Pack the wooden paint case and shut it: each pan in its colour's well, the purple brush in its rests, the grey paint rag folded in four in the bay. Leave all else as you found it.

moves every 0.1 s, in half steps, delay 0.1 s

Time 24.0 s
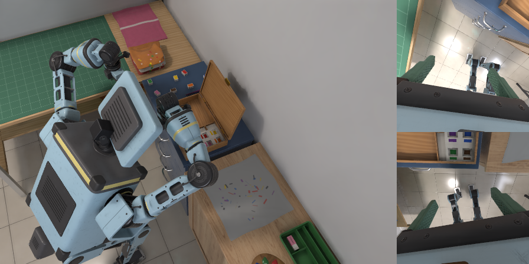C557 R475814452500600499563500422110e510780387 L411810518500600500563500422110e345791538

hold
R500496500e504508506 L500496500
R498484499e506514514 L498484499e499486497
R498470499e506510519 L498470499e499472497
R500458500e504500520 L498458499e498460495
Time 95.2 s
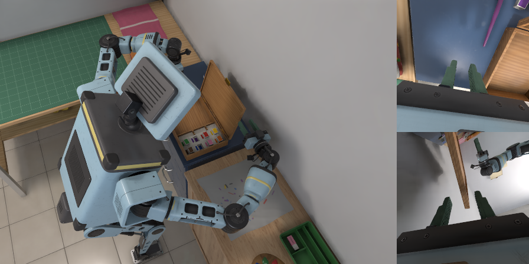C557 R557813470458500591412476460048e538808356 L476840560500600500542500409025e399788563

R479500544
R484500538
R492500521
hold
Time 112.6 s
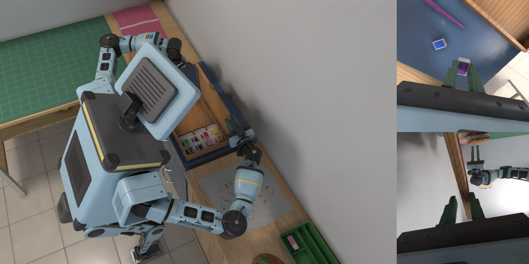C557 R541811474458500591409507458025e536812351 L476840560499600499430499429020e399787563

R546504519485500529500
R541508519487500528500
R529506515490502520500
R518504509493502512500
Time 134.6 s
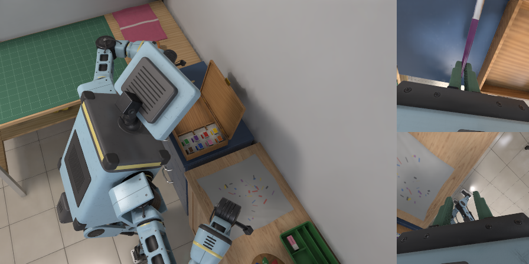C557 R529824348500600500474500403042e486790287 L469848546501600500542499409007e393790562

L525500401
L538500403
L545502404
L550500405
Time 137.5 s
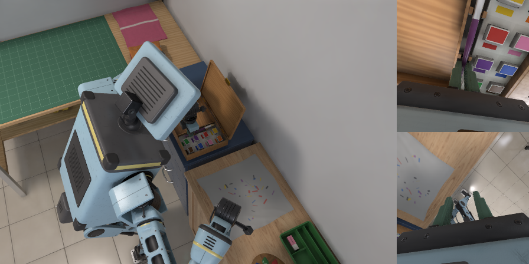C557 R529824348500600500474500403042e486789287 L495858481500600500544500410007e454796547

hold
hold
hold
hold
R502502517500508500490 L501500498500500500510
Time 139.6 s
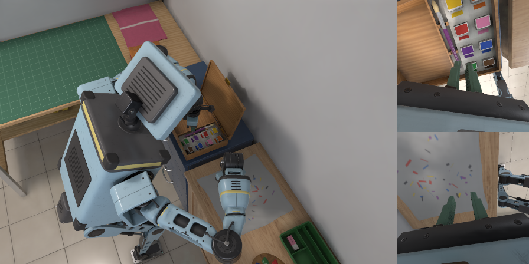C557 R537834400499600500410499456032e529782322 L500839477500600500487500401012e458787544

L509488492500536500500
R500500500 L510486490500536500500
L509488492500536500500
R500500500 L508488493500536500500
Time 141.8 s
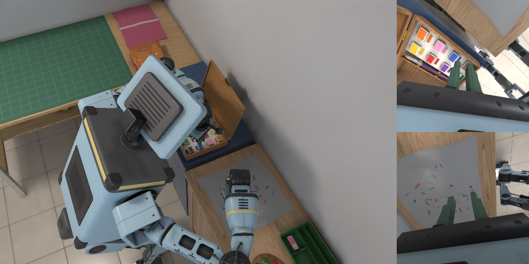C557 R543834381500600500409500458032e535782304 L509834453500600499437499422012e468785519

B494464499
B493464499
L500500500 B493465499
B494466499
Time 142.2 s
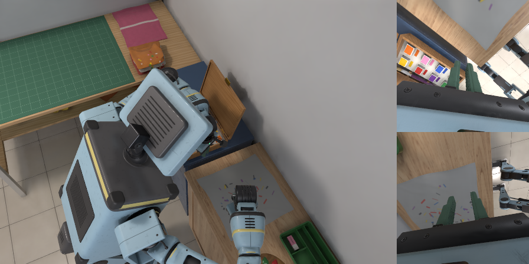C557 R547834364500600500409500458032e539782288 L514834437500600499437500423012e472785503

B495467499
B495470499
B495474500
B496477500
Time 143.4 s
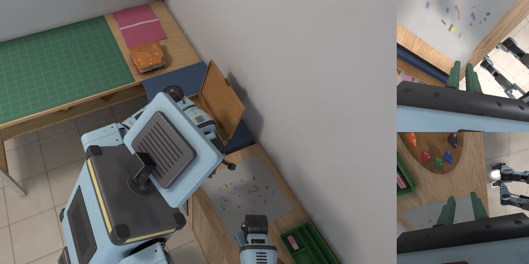C557 R553834340500600500409500458032e544782263 L520834413500600499436500423012e479785479

R509506519 L515506506500506500519
R519510544 L533512517500514500500
R530516567500498500500 L548518526500520500500
R536520579 L557520527500524500500
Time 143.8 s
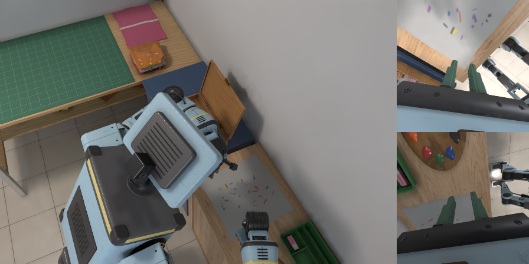C557 R555835344500600500409500458032e547782268 L523835414500600499433500426031e479786479

R539522586500498500500 L563522529502526501500
R539522589 L565524530503528500500
R541522590501498498500e521506590 L562528531501528498500
R540526584e513504587 L556530529501524498500e514508485
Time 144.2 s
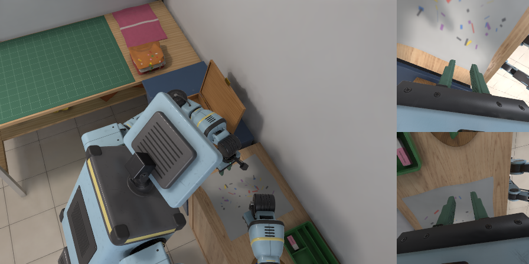C557 R563840363499600500410499457032e554785287 L537840421499600500419499441031e482789476

R533530569 L545530523501518498500
R524534552500498500500 L534530515501514498500
R513538530500498500500 L518536509500510500500
R508536513 L510532503
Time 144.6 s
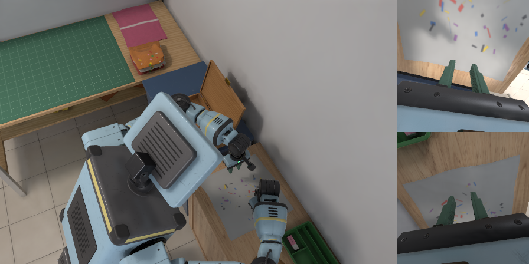C557 R570847378499600499410499456032e556787303 L547847426500600500411500454031e485792472

R503524502 L504520501
L500506500
hold
hold
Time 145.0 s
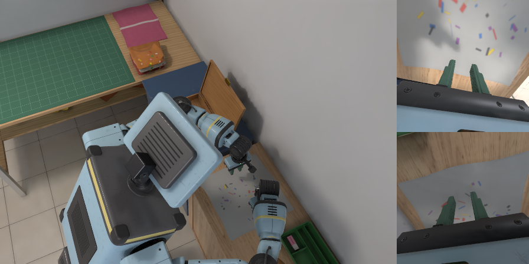C557 R571852380500600500410500456032e556790305 L549852426500600500410500456031e486794472

R500504500 L500504500
R500526500 L497526500
R500550503 L496550499
R500552503 L497552500
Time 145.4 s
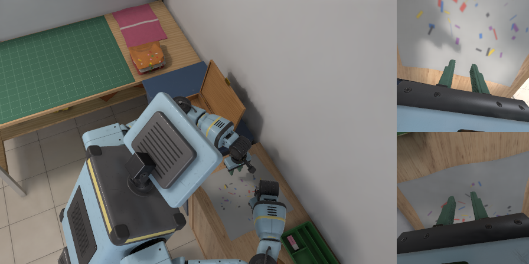C557 R571854380500600500410500456032e556791305 L548854426500600500410500456031e485796472

R500542500 L500542500
R500524500 L500526500
R500512500 L500512500
R500504500 L500504500
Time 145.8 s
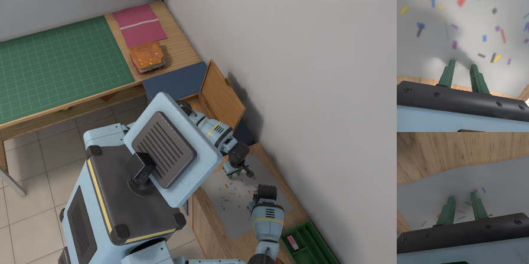C557 R571863380500600500410500456032e556795306 L548863426500600500410500456031e485801471

R500506500 L500506500
R500506500 L500506500
R500506500 L500508500
R500506500
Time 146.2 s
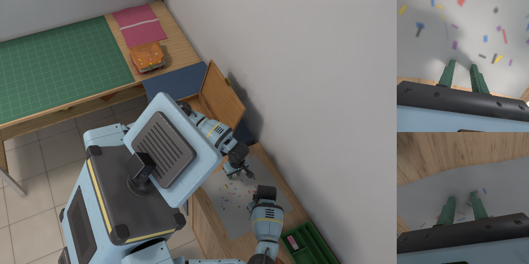C557 R571864380500600500410500456032e556796306 L548864426500600500410500456031e485801471

L500506500
R500506500
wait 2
R502506501500498500490 L500506500500498500490
R502506501500498500490 L502506501500498500490
R503506502500500500490 L502506501500500500490
R504506501500500500490 L503506502500500500490
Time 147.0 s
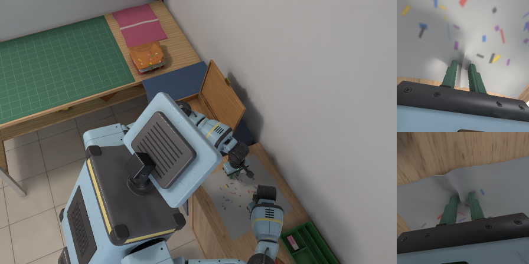C557 R571865380500600500411500455022e556796306 L548864426500600500411500455022e485801471

R504506501500500500490 L503506502500500500490
R503506500500500500494 L503506502500500500494
R503506500500500500494 L502506501500500500494
hold
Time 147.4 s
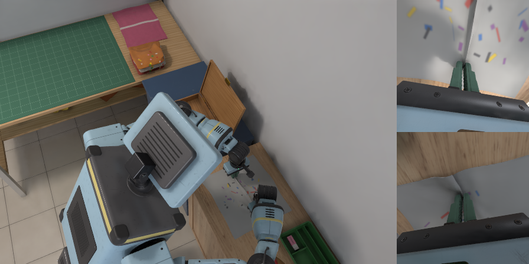C557 R572865381500600500411500455004e556796307 L549864426500600500411500455003e485801471

R500506500500500500495 L500506500502500501495
hold
L500506500500500500500
R501500498 L500502503
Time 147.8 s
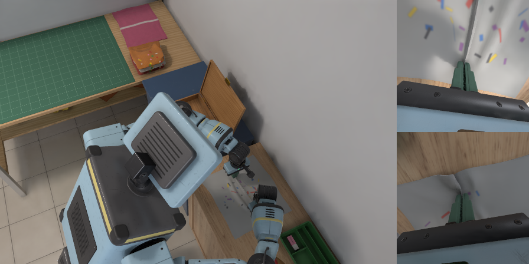C557 R572865381500600500411500455002e556796307 L549864426500600500411500455002e485801471

R504480501500500497500 L505482504501500498500
R508454503502500494500 L508456506504500495500
R511432506503500492500 L511432506504500491500
R514420508504500491500 L514420508506500489500
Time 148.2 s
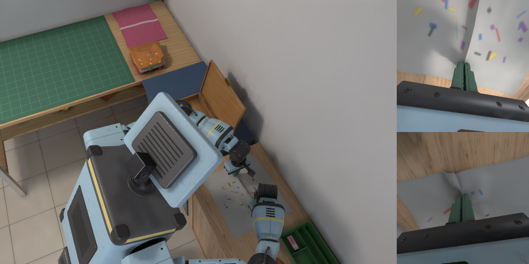C557 R573860381502600501411502455002e556794306 L550859427502600501411502455002e485799471

R517416510506500489500 L517416510506498489500e502450504
R518418509508500486500 L520418510507498488500
R523418509509500482500 L523418512510500483500
R526418512510500480500 L525420513511500478500
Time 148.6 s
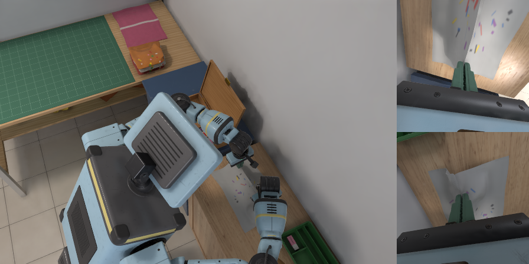C557 R577842383511599505411512455002e556786304 L553841429511599506412512455002e485789473

R525428513512500477500 L525430513512500477500
R523440512512500474500e496470485 L523444512513500475500
R514472508511500478500e496478485 L514474505511500478500
R503502502509500482500e499498484 L503506502509500482500
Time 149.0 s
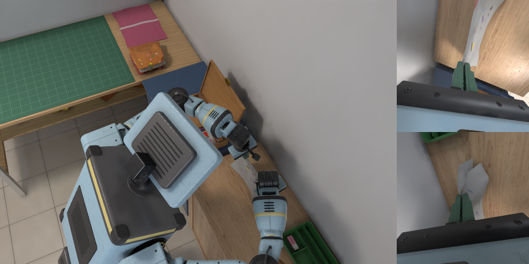C557 R582826386528595514415531457002e555778302 L559826432528595514415531457002e484781473

R497530498507500483500 L494534498507500483500
R488552493508500486500 L486552492509500484500
R482550491509500484500 L483548490509500484500e493518510
R475552487506500485500 L475552487508500486500e489520512
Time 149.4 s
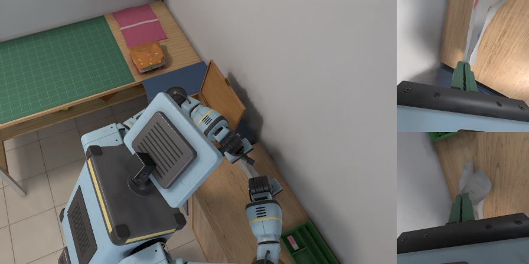C557 R581831386540590520420545460002e555781298 L558831431540589521421545460002e482784476

R470550483508500486500 L469548485506500485500e491524508
R467548483508500486500 L467546483506500485500
R464548481507500488500 L464546481507500488500
R463538483507500488500 L464538481507500488500
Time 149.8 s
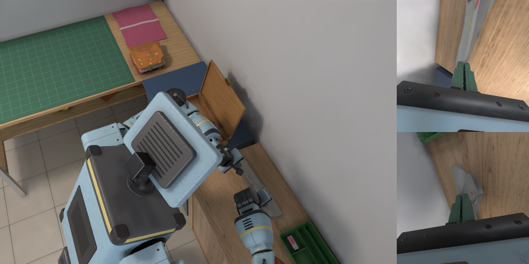C557 R575843382550583525426556463002e555787292 L551843428550583525426556462002e480790478

R461538481504500488500 L461536481506500489500
R460536480504500488500 L460534480504500491500
R463530480506500489500 L461530479506500492500
R461530479504500491500 L461530479506500492500
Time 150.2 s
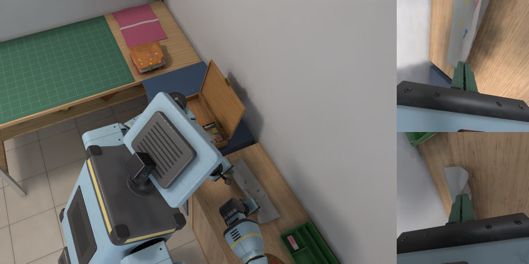C557 R566850378557577528432564465002e554793289 L543851424557577529432564465002e480796478

R461528479503500492500 L460528480504500491500e506518492
R461528481504500491500e498522496 L461526481504500491500
R465524484504500491500 L466522482506500492500
R469518485502500494500 L472520484504500495500
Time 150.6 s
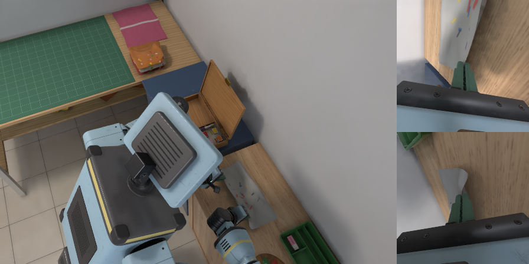C557 R558857374562572531436570467002e553799287 L534857420562572531436570467002e481800476

R484510491 L484512491502500497500
hold
L500500500500500500500
R500500500
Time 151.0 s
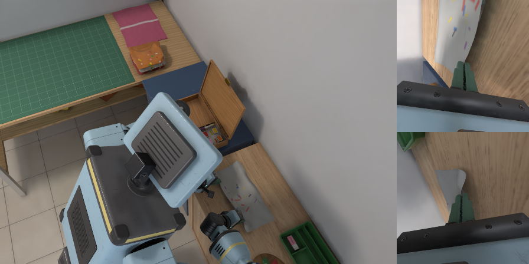C557 R554859372564570532438572468002e553802288 L530859417564569533438572469002e482804474

R500500500501500498500
R500500500501500498520 L500500500500500500520
hold
hold
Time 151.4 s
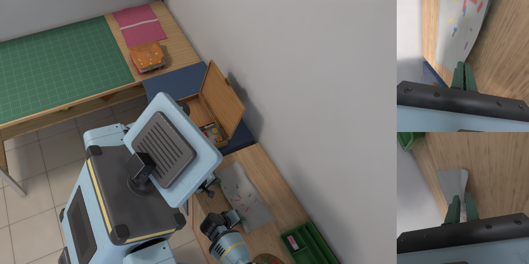C557 R554859372565569532439572468020e553802287 L530859417564569533438572469009e482803474

hold
hold
R496496499498500506500 L496496499498500503500
R491490496495500514500 L492492497494500511500
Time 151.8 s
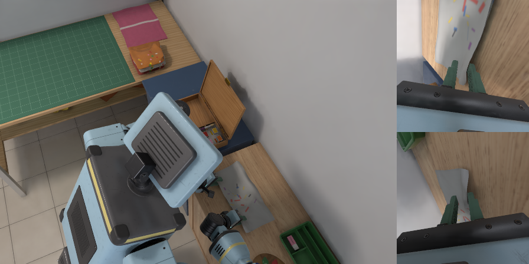C557 R553859371564570532438572468022e553802287 L530859417564570533438572468022e482804474

R488484493490500520500 L488486493491500518500
R484478491485500526500 L484480491487500525500
R482474491485500531500 L482476491484500528500
R479472492485498531500 L482474491486498529500
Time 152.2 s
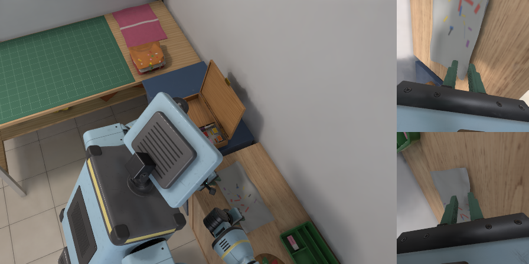C557 R550855370551582526427557463022e553797287 L527856416552581526428559463022e481801476

R488478499487490528500 L486478489485492526500
R503484512492478524500 L490482490483484520500
R515492521496470519500 L494490491485476514500
R519496524499468514500e498484496 L499494492487470508500
